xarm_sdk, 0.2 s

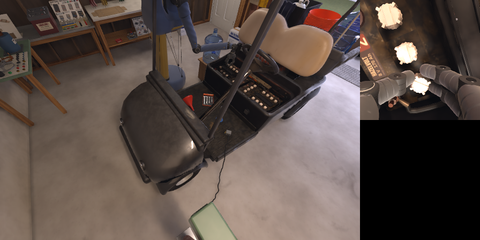R 635 -669 532, 0 0 -100, -91 41 0, 14, tips 0 -20 176, 15 9 174, -15 25 178. Base. Camera -933 -1978 1822, 29 51 -81, 87 -50 0
arm.set_servo_cartesian([635.3, -668.7, 531.9, 180.0, -0.1, -114.1])
arm.set_gripper_position(80)
arm.move_thumb(0.0, -19.9, 175.9)
arm.move_index(15.2, 9.1, 174.2)
arm.move_middle(-15.2, 24.8, 178.1)
base.move(0.0, 0.0, 0.0)

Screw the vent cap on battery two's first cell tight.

arm.set_servo_cartesian([634.9, -666.8, 532.3, 180.0, 0.0, -114.2])
arm.set_gripper_position(0)
arm.move_thumb(0.0, -16.9, 174.4)
arm.move_index(15.2, 9.9, 174.1)
arm.move_middle(-15.2, 20.3, 177.1)
